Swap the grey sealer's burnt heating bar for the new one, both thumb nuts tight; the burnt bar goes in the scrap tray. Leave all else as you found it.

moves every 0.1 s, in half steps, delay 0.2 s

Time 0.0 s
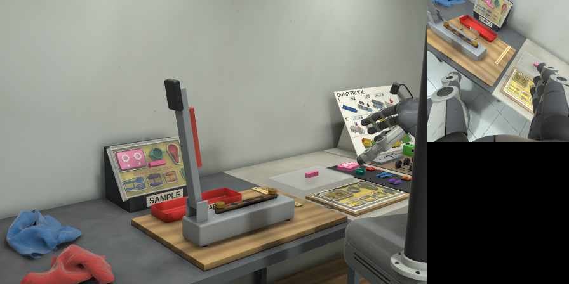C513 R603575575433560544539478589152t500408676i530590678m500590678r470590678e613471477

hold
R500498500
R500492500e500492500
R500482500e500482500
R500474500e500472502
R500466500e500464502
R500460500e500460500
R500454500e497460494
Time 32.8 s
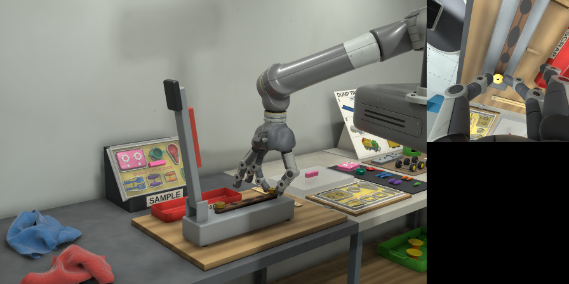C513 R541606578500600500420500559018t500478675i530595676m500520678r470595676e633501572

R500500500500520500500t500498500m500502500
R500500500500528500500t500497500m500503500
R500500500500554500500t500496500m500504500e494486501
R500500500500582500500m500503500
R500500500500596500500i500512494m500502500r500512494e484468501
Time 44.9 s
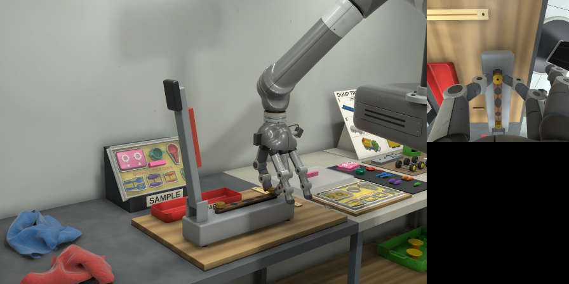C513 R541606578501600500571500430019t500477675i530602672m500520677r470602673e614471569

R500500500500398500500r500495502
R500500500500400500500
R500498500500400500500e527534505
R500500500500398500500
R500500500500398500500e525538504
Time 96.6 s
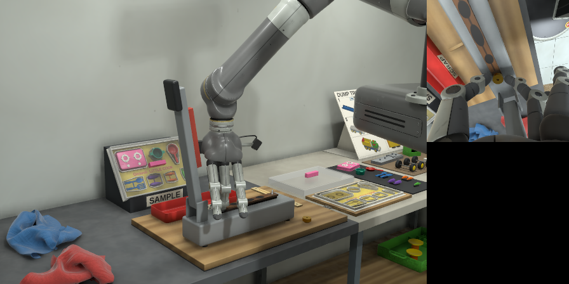C513 R505606551500600500507500400028t500473676i530620661m500525678r470621660e576468561

Ri500503498r500502498
Rt500502500m500497500r500501499
R500500500500494500500t500504500m500495500
R500500500500488500500t500505500m500495500
R500498500500486500500t500500501m500499499
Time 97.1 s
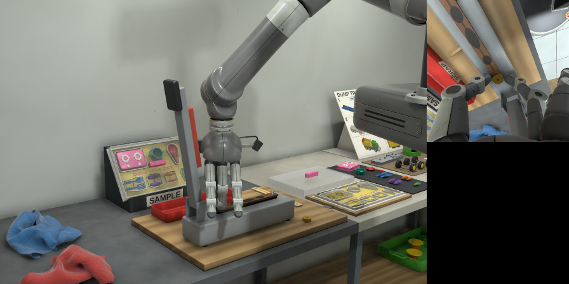C513 R505606551500600500509500400025t500474676i530625657m500523678r470624657e576468561

R500498500500482500500t500502499i500499501m500495498r500498502
R502500500500452500500t500505498i500496504m500489496r500494505
R502500500500418500500t500508497i500492507m500485495r500493506e524532520
R500500502500402500500i500491507m500487495r500493506
R500500502500398500500t500509497i500492506m500487495r500492506e528538522
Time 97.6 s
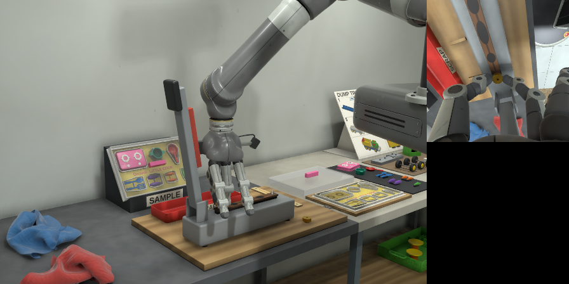C513 R505606550500600500547500412019t500477675i530621660m500519677r470620661e579472563

R500500502500398500500i500492506r500492506
R500500502500398500500i500492505r500492506e525540518
R500500500500398502500i500492505r500492505
R500500500500402502500i500494504e520536513
R500500500500434500500i500493504r500497502
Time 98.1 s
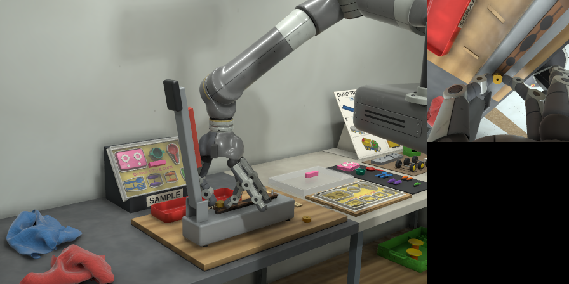C513 R505606551500600500600500491018t500477675i530607670m500519677r470609669e586483568

R500500500500474500500r500496502
hold
Ri500497501r500497501
Rt500507498m500489496r500498501
R500500500500504500500t500503499i500499500m500495499r500501500
R500500500500512500500t500499500i500502499m500501500
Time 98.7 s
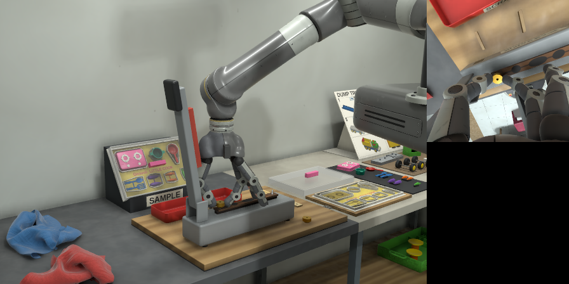C513 R505606551500600500598500521018t500477675i530599674m500519677r470602673e588486569

R500500500500544500500t500498500m500502500e491488495
R500500500500580500500t500497500m500503500
R500500500500598500500e477464486
R500500500500602500500
R500498500500602500500i500507496m500501500r500506496e477466484
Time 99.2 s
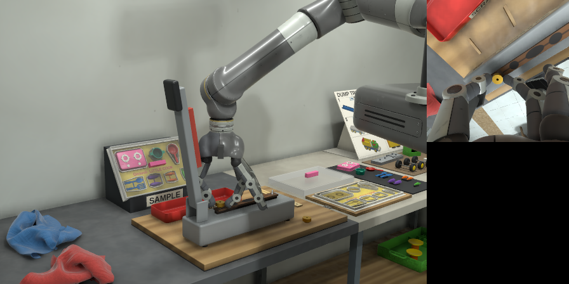C513 R505606551500600500597500478024t500475675i530601674m500522678r470603673e585480567

R500498500500602500500i500515491m500502500r500511493
R500500498500602500500i500516490r500515489
R500500500500606500500t500499500i500514490e470466477
R500498500500582500500i500509492m500501500r500509492
R500498500500538500500
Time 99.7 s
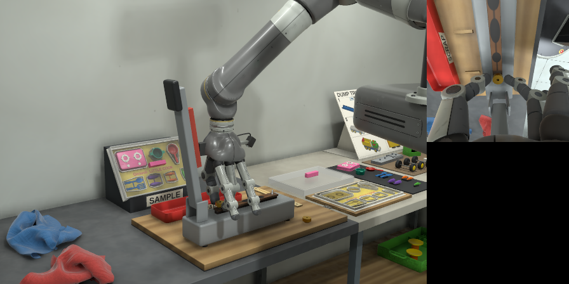C513 R505606551499600500534500406027t500474675i530616665m500524678r470615665e577470562

Ri500505496
Ri500506495r500507494
Rr500507494
R502500500500496500500t500504500i500504496m500496500r500507494
R502500500500490500500
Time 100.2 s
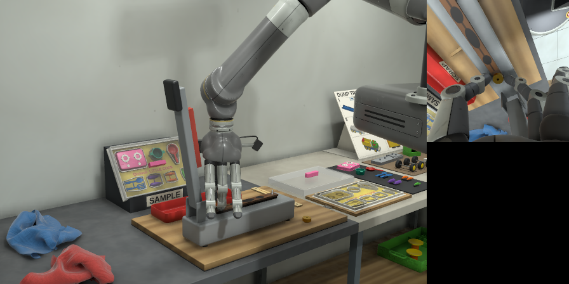C513 R505606551500600501507501400028t500473676i530623659m500525678r470619662e576468560

R500500500500486500500t500504500m500496500
R500500500500484500500t500501500
R500500500500462500500t500504499i500502498m500493498r500499501
R500500500500428500500t500507498i500498501m500488496r500494505e521530519
R500500502500406500500t500509497i500495504m500486495r500490508
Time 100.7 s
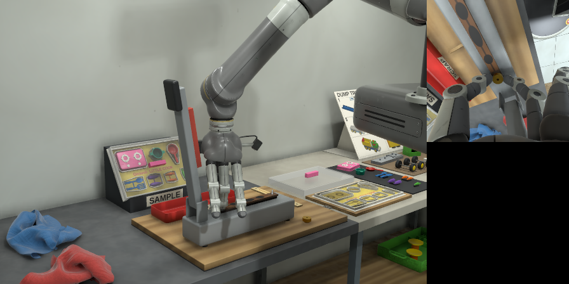C513 R505606551499600500520501402021t500476676i530620661m500521678r470625657e577470562

R500500502500398500500i500493505e528538522
R500500500500398500500t500509497i500495504m500486495r500492506
R500500500500398500500i500497502r500492505e525538518
R500500500500398500500r500492505
R500500500500398500500r500492505e523538514
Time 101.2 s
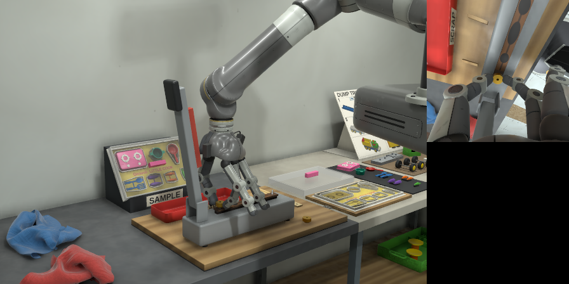C513 R505606551500600500590500457018t500478675i530608670m500519677r470614666e584480567

R500500500500422500500i500501499r500492505
R500500500500464500500r500492505
Rr500493504
hold
hold
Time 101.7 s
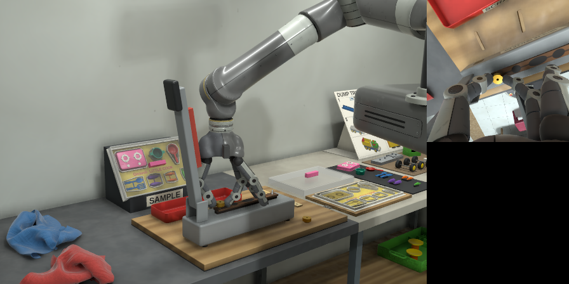C513 R505606551500600500598500521018t500478675i530603673m500519677r470601674e587486569

R500500500500504502500t500504499i500503498m500493498r500500499
R500500500500516502500t500501500i500501500m500499500r500502499
R500500500500552500500t500498500m500501500r500502499e491486495
R500500500500586500500t500497500m500503500
R500500500500600500500t500497500e482462487
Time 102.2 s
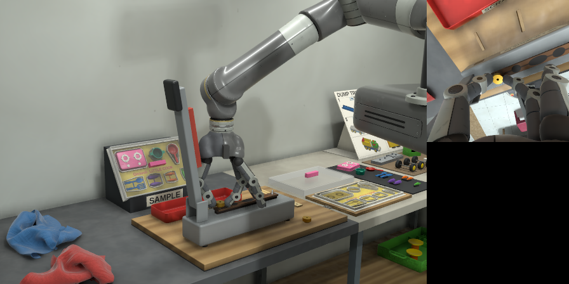C513 R505606551499600500600501510020t500477676i530603674m500520678r470599674e587484569

R502500500500602500500m500502500r500502499
R502500500500602500500i500504497r500506497e475464482
R500498500500602500500t500499500i500513491m500502500r500515491
R500498498498604500500t500499500i500516488r500516490e472466478
R500498500500604500500i500514490r500513491
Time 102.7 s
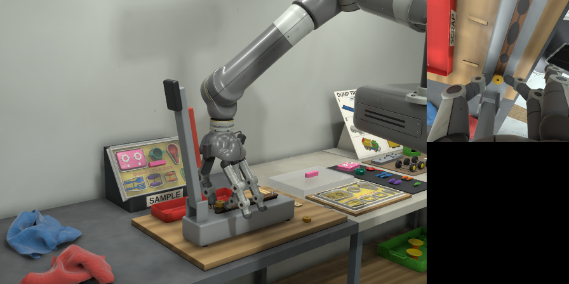C513 R505606551499600500557501418026t500474676i530607670m500524678r470607671e580473564

R500500502500572498500t500499500i500510492r500508493
R500500500500528500500i500506495r500505496
R500500500500506500500r500506495
Ri500502498
Rt500501500m500498500
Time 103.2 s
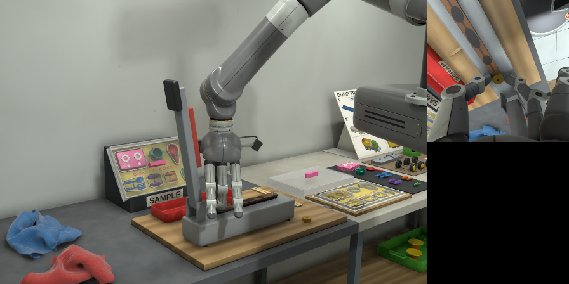C513 R505606551500600501506501400028t500473676i530623658m500525678r470622659e575468560

R500500500500494500500t500505500m500495500r500501499
R500500500500488500500
R502500500500486500500t500502500m500499500e510510509
R500498500500482500500t500502499i500499501m500496498r500500499
R500500500500456500500t500505498i500493506m500490496r500497502
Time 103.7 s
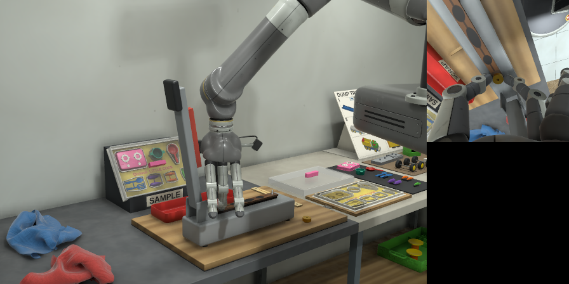C513 R505606551500600500514500401022t500476676i530624657m500521678r470623658e576469561

R500500500500422500500t500509497m500486495r500494505
R500500500500402500500t500508497i500492506r500493505e530536523
R500500500500398500500t500508497i500492506m500487496r500494504
R500498500500398500500t500508497i500492506r500496503e528538520
R500500500500398500500i500492505
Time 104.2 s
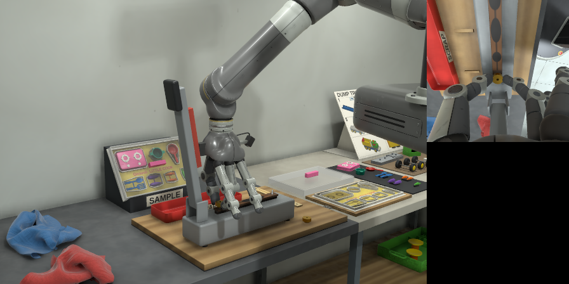C513 R505606551500600500576500435019t500477675i530615664m500520677r470609669e582477566

R500500500500398500500i500492505r500502499
R500500500500400500500i500492505e523540514
R500500500500430500500i500492505r500499500
R500500500498472502500i500492504
Rr500498501
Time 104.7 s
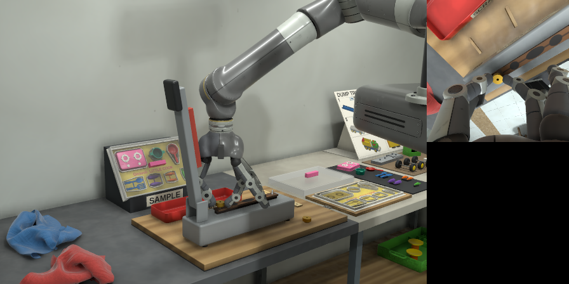C513 R505606551500600500599500515019t500478675i530605672m500520677r470608670e588486570

R500500500500500500500i500496502r500495503
Ri500496502r500494503
Rt500507498i500497501m500488496r500496502
R500500500500504500500t500503499i500499500m500495498r500501500
R500500500500506500500t500499500i500502499m500501500r500505498
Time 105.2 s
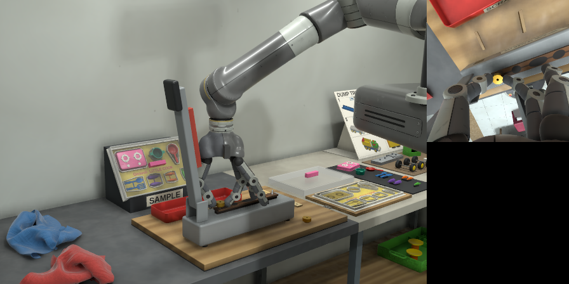C513 R505606551500600500598500521019t500478675i530596676m500520677r470602673e588487570

R500500500500510500500t500498500i500503499m500502500
R500500500500518500500t500497500m500503500r500501499
R502500500500546500500t500497500m500503500
R502500500500580500500r500501499e484474491
R500498500500598500500i500512493m500502500r500509494
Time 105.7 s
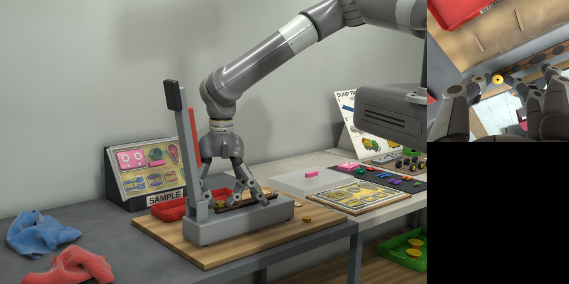C513 R505606551500600500600500508024t500475675i530598675m500522678r470606672e587484569

R500500500500602500500t500498500i500517490m500502500r500512491e477462484
R500498500500604500500i500516490r500511492
R500498500500604500500i500515489r500510492e477464482
R500498500500602500500i500511491r500508493
R500500500500602500500i500508493
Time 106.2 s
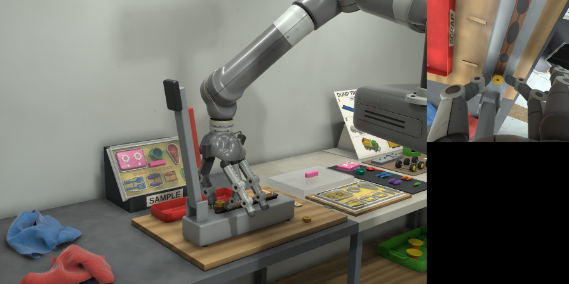C513 R505606551500600500564500423030t500472675i530614666m500525678r470618663e580474564

R500500500500572500500r500503497e479478483
R500500498500528500500i500502498
hold
hold
R500498500500496498500t500501500i500501500m500499500
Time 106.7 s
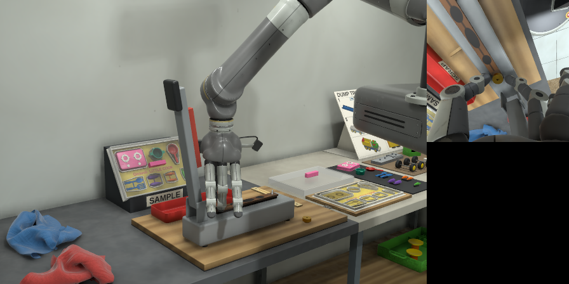C513 R505606551499600500507500400030t500472675i530624657m500526678r470624657e576469561

R500500500500492498500t500504500m500496500
R500500500500488500500
R500500500500486502500t500504500m500496500
R500500500500482500500t500504500m500496500
R502500500500474500500t500501500i500499501m500497499r500500501
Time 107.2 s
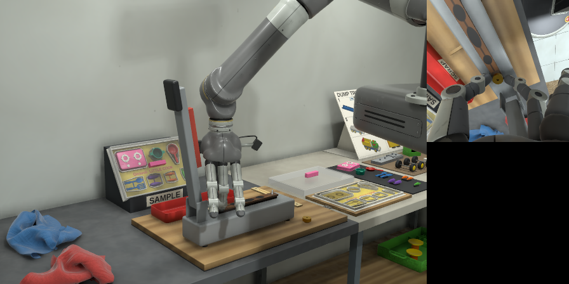C513 R505606551500600500514500401024t500475675i530625657m500522678r470624657e577469561

R500500500500446500500t500504499i500496503m500492497r500495504
R500500500500416500500t500508497i500492507m500486495r500493506e526534522
R500500500500404500500i500493506r500490509
R500500502500400500500t500509497i500492506r500493505
R500500502500400500500i500492506r500495504e530538519
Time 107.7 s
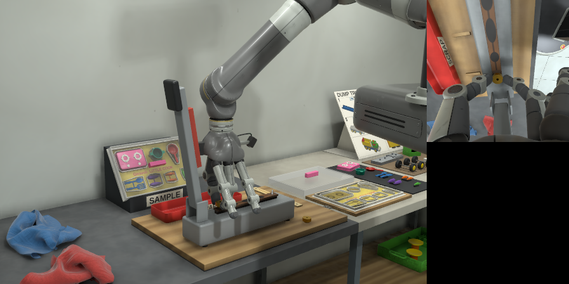C513 R505606551500600500562500421019t500477675i530620661m500519677r470616664e581476565

R500500500500402500500i500492506r500494504
R500500502500402500500i500492505m500487496r500493504
R500500500500408502500r500495503e522534512
R500500500500444502500r500495503
Ri500495503r500495503
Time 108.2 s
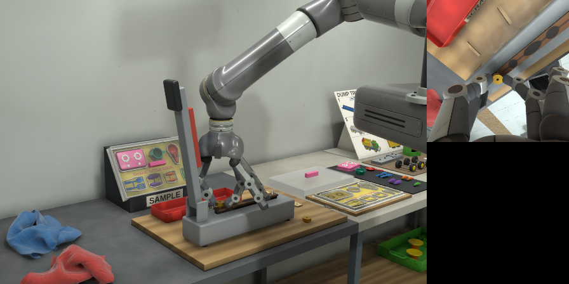C513 R505606551500600500600500505018t500478675i530608670m500519677r470606671e588486569

Ri500493504r500496502
hold
Rt500506498i500498501m500490496
R500500500500504500500t500502499i500502499m500497499r500501500
R500500500500506500500t500499500i500504498m500501500
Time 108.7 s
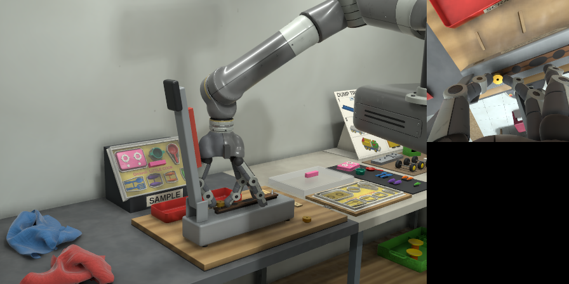C513 R505606551499600500598501521018t500478675i530600675m500519678r470601674e588486570

R500500500500512500500t500498500m500502500r500501500
R500500500500524500500t500497500m500503500
R502500500500556500500t500497500m500503500e489484494
R500500500500588500500t500497500
R500500500500600500500i500510494m500503500r500508494e477464486
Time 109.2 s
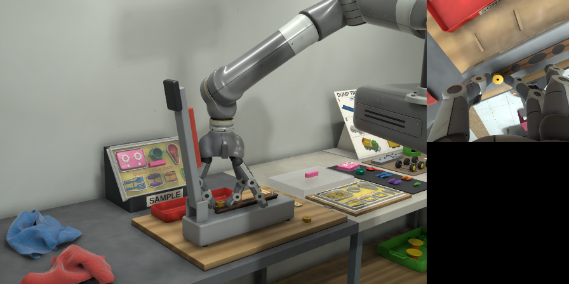C513 R505606551500600500600500496025t500475675i530603673m500523678r470603674e587484569

R500500500500602500500i500513491r500514490
R500500498500604500500i500512492r500512491e475464482
R500498500500604500500t500499500r500514489
R502498500498602500500i500505496r500510492
R500498500500596500500i500505496r500508494e474470480
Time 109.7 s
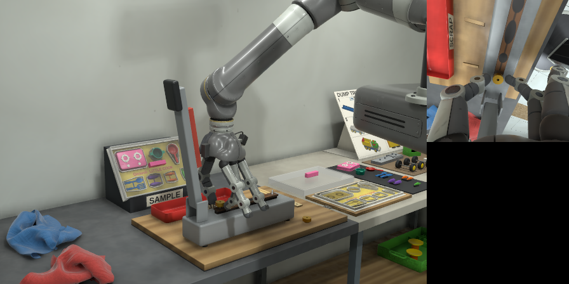C513 R505606551499600500559501419029t500473675i530613667m500526678r470614665e580473564

R500500500500558498500i500505496r500504497
R500500500500518500500i500505496
R502500502500502500500i500505496
Ri500505495r500502498
Ri500505495
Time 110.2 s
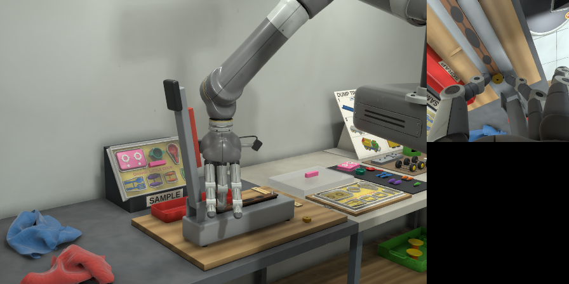C513 R505606551500600500507500400030t500472675i530620661m500526678r470623659e576469561

Rt500503500i500504496m500496500r500502498
R500500500500496500500
R500500500500492500500t500504500m500496500
R500500500500488500500t500504500m500496500
R500500500500486500500
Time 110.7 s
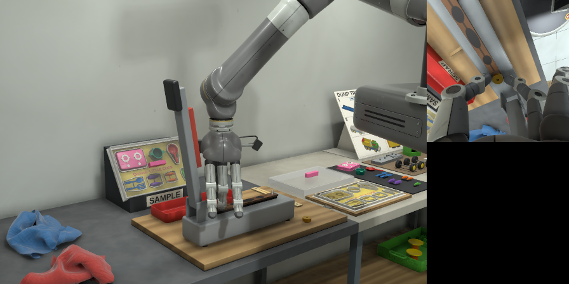C513 R505606551500600500510500401024t500475675i530620661m500522678r470622660e577469561

R500500500500484500500t500501500i500504496m500496499
R500500500500474500500t500504499i500501499m500491497r500499500
R500500500500444500500t500507498i500497502m500486495r500495504
R500500500500416500500t500508497i500494505r500493506e526530520
R500500500500404500500t500509497i500494505m500486495r500494505
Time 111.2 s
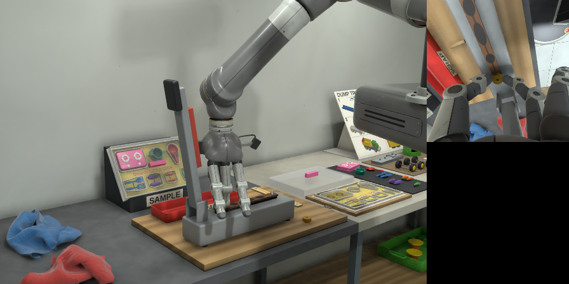C513 R505606551500600500538500408019t500477675i530617663m500519678r470617663e578472563

R500500502500402500500i500496503r500495503
R500500500500402500500i500496502r500495503e527536518
R500500500500402500500i500497502
R500500502500400500500e523538514
R500498500500408500500i500495503r500504497
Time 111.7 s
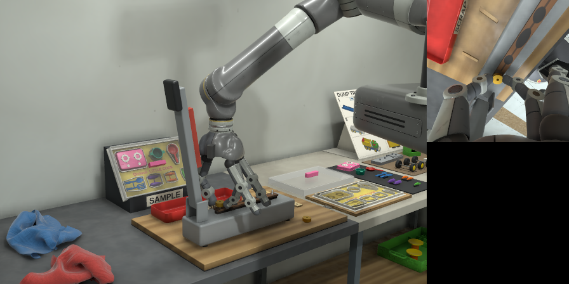C513 R505606551500600500599500487018t500478675i530609670m500519677r470603673e585482568

R500500498500444500500i500496502
hold
R500500500i500497502
Ri500495502
R500496500
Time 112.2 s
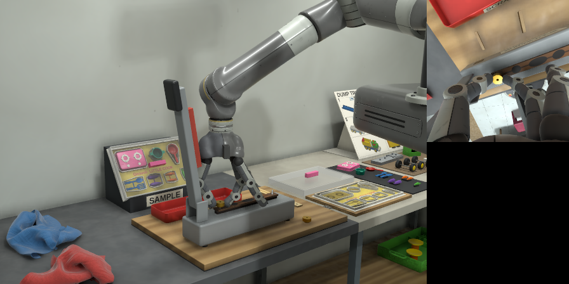C513 R505606551500600500598500521018t500478675i530604672m500519677r470602674e588486569

R500484498t500508498m500488496
R504470497t500507498i500496502e514486502
R523464492500496500500i500495502e529478503
R542466483498490500500m500489496
R541478454498484500500r500506496
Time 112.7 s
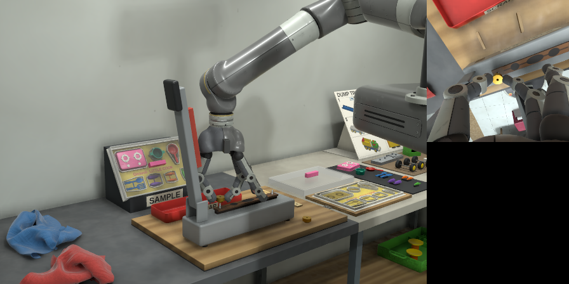C513 R507601550500600500598500522018t500478675i530597675m500519678r470602674e591483570

R528496426500482500500
R499512413500484500500e464502492
R475524415500488498500e439522490
R476550441500492498500e444540493
R487574474e459556497
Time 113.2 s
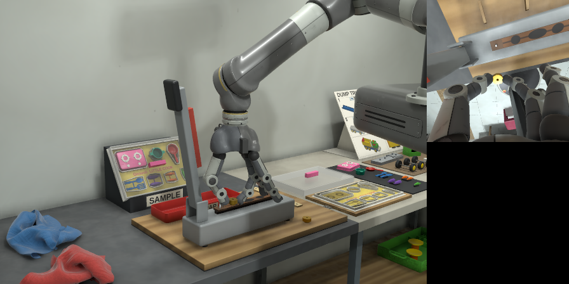C513 R511601531500600500593500536018t500478675i530594676m500519678r470603674e587481568

R496584490e480562503
R500578500e484560501
R502560500e492546501
R500540500
R500528500
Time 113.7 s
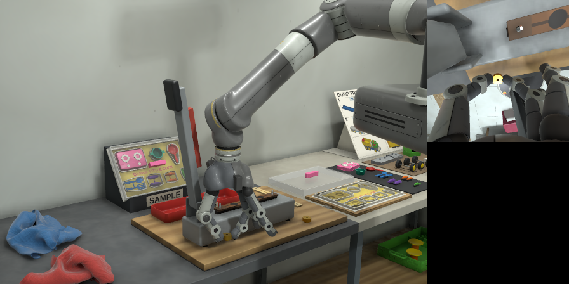C513 R509621527501600500593500537018t500478675i530594676m500519678r470603674e579496568

R502520502
hold
R502506500
hold
hold
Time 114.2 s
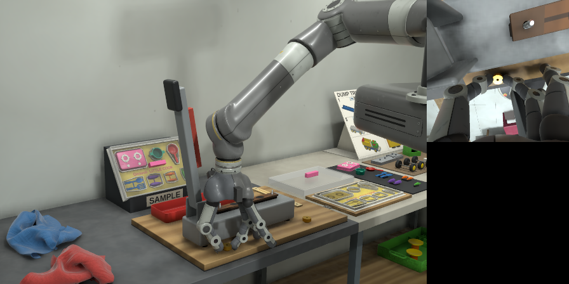C513 R509625528500600500593500537018t500478675i530594676m500519678r470603674e579498568

R500500500
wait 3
Rt500504499m500493498r500503498
Rt500501500m500499500r500501500
Rt500499500m500501500
Rt500497500m500502500
Rt500496500m500504500
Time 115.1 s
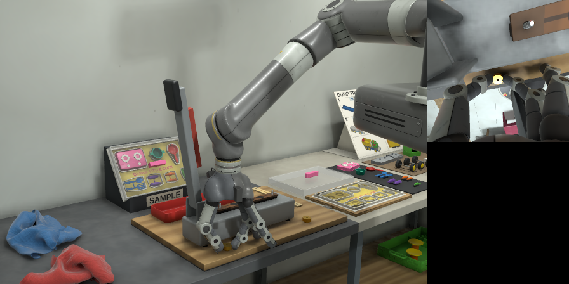C513 R509625528500600500593500537019t500477675i530594676m500520678r470602674e579498568

Rt500495500m500504500r500498501
Rt500495500i500506497m500505500r500503498
Rt500495500m500505500r500503498
Rr500502499
Rm500503500
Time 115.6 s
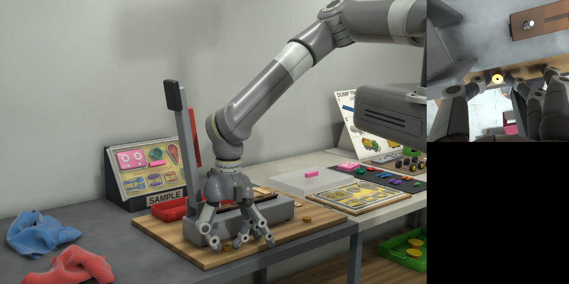C513 R509625528500600500593500537028t500473675i530597675m500524678r470603673e579498568

R500496500r500500501
R500482500i500525483m500501500r500519485
R500462500t500503500i500522486m500494499r500518486
R500438502t500500501i500520486m500500501r500516487e517456503
R502424502t500501500i500507495m500498500e518446501
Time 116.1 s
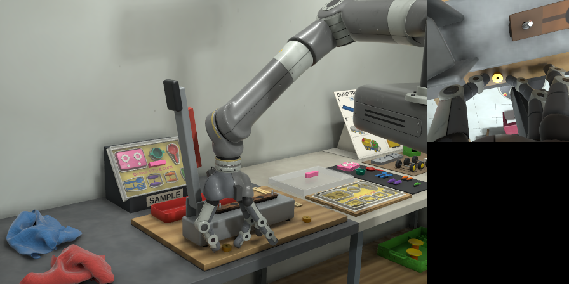C513 R509622527500600500593500537034t500470675i530612666m500528678r470612667e579494568

R502418502500502500500t500499501i500503497m500502501r500505496e520436499
R504422511500512500500r500505496e524438498
R514434534500536498500i500501499e536442500
R524450557498558498500i500503497
R529474572498572500500i500503497
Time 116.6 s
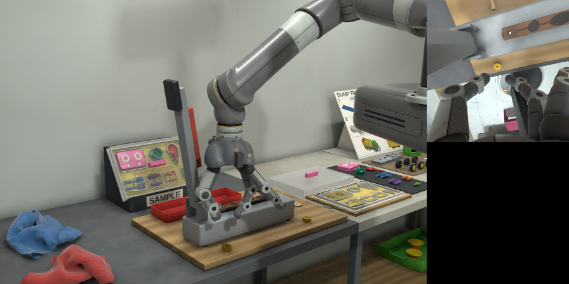C513 R510601530499600500596501530033t500470676i530621661m500526678r470623659e586478568

R529490576500578500500i500505496e543468501
R528498568500572498500i500503497e533478500
R524498555500558500500i500505496e524480498
R517498540500540500500i500504496e516486497
R510498525500524500500e510492498
